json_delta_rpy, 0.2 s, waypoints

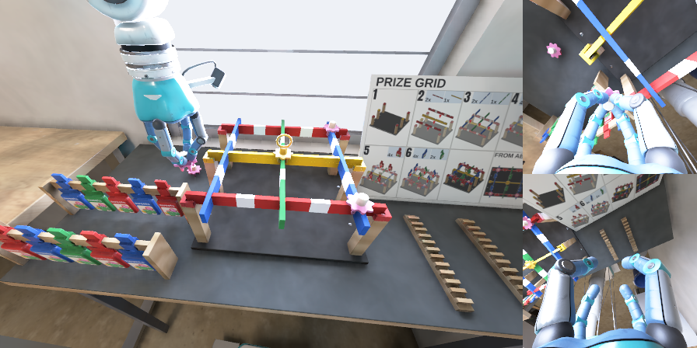R 440 -339 1129, -1 1 -100, -93 -37 0, 48, tips 0 -31 123, 31 0 123, 0 31 123, -31 0 123. L 401 181 942, 1 1 -100, 9 -100 -1, 10, tips 0 10 123, 12 0 122, 0 -14 123, -11 0 123. Base. Head 8 42. Camera 159 12 1134, 73 10 -67, 14 -99 0

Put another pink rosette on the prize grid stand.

{"right": {"position": {"x": -0.1, "y": 0.3, "z": -0.5}, "rotation": {"roll": 0.4, "pitch": 0.5, "yaw": -0.1}, "index": {"index_x": -0.1, "index_y": 0.0, "index_z": 0.0}, "middle": {"middle_x": 0.0, "middle_y": -0.1, "middle_z": 0.1}, "ring": {"ring_x": 0.1, "ring_y": 0.0, "ring_z": 0.0}}, "left": {"position": {"x": -31.9, "y": -37.7, "z": 18.9}, "rotation": {"roll": -0.5, "pitch": 0.4, "yaw": 2.2}, "grip": 0.00, "thumb": {"thumb_x": 0.0, "thumb_y": -11.3, "thumb_z": -6.1}, "index": {"index_x": -14.6, "index_y": 0.0, "index_z": -8.4}, "middle": {"middle_x": -1.0, "middle_y": 18.0, "middle_z": -10.0}, "ring": {"ring_x": 17.7, "ring_y": 0.0, "ring_z": -10.2}}, "base": {"forward": -1.1, "left": 0.0, "turn_left": 0.0}}
